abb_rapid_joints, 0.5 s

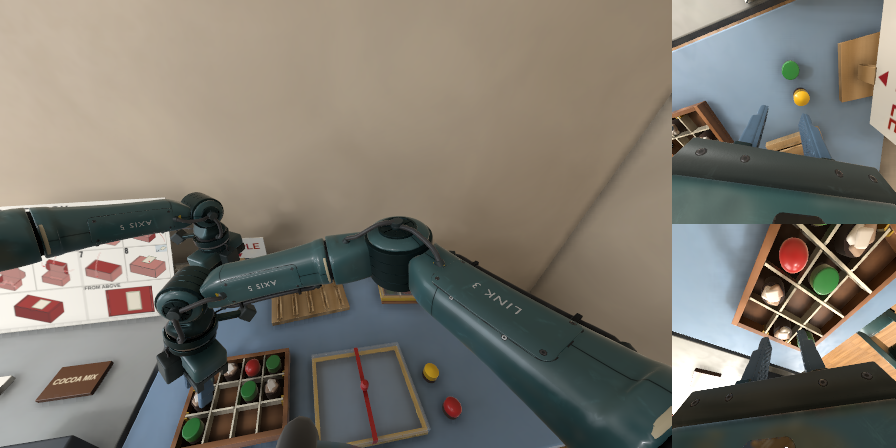R joints 84 -15 -100 76 -83 69 -47, 318 205 62, -17 19 -97, -69 -72 -1, 37. L joints 98 34 -112 80 -80 74 -77, 538 201 88, -1 0 -100, 86 -50 0, 44. Torso joints 353. Base. Camera 117 -12 520, 83 -11 -55, -13 -99 0
T_ROB_R: MoveAbsJ [84.2,-15.0,-100.1,75.9,-83.0,69.4,-47.2], vmax, fine, tool0;
T_ROB_R: g_MoveTo 37.0;
T_ROB_L: MoveAbsJ [97.7,33.9,-111.9,80.2,-80.0,74.1,-76.7], vmax, fine, tool0;
T_ROB_L: g_MoveTo 44.0;
Set_torso [352.7];
Set_base [0.0,0.0,0.0];

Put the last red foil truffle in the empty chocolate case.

T_ROB_R: MoveAbsJ [90.3,1.8,-98.5,94.0,-82.3,72.8,-45.5], vmax, fine, tool0;
T_ROB_R: g_MoveTo 44.0;
Set_base [-0.2,0.0,0.0];
